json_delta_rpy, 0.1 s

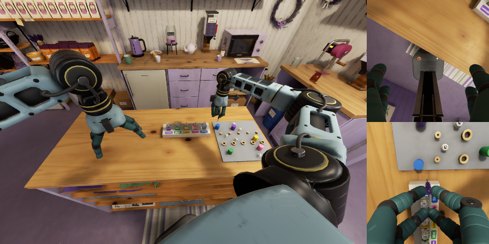R 437 -472 160, -2 3 -100, -86 51 3, 4, tips 19 -9 132, 19 12 132, -19 7 130, -19 -6 130. L 409 8 313, 0 0 -100, 0 -100 0, 112, tips 19 66 131, 19 -66 131, -19 -66 131, -19 66 131. Head -33 47. Camera 112 -37 637, 57 -37 -73, -54 -84 0

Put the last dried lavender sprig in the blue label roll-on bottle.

{"right": {"position": {"x": 7.7, "y": 10.6, "z": -3.1}, "rotation": {"roll": 0.3, "pitch": 0.1, "yaw": 0.0}, "grip": 0.00}}
